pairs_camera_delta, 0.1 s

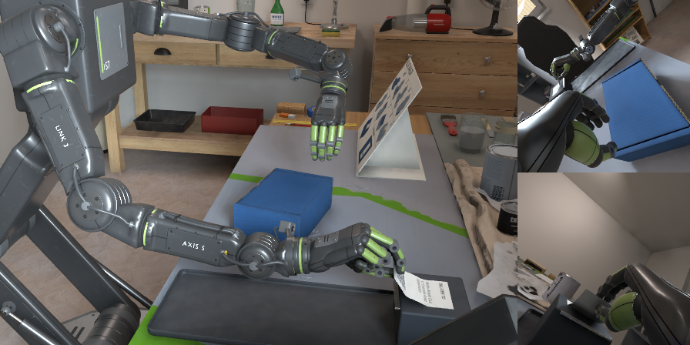R 221 156 891, 85 53 4, 50 -76 -42, 0, tips 15 40 123, 23 55 124, 6 54 124, -10 41 63, -22 40 57. L 145 -48 1309, -3 95 31, 26 -30 92, 32, tips 15 -24 124, 21 -70 126, 4 -70 125, -13 -71 121, -27 -73 109. Base. Camera 1324, 0 -92 -38

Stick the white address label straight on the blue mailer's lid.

R: position x=-2 y=-14 z=-6 thumb thumb_x=+1 thumb_y=+7 thumb_z=-2 index index_x=-1 index_y=-4 index_z=-1 middle middle_x=+0 middle_y=-4 middle_z=-2 ring ring_x=+0 ring_y=+0 ring_z=-1 little little_x=+0 little_y=+0 little_z=+0 | L: position x=+0 y=+0 z=+0 grip=+1 thumb thumb_x=+0 thumb_y=+0 thumb_z=+0 index index_x=+0 index_y=+0 index_z=+0 middle middle_x=+0 middle_y=+0 middle_z=+1 ring ring_x=+0 ring_y=+0 ring_z=+0 little little_x=+0 little_y=+0 little_z=+0 | base forward=+0 left=+0 turn_left=+0.0
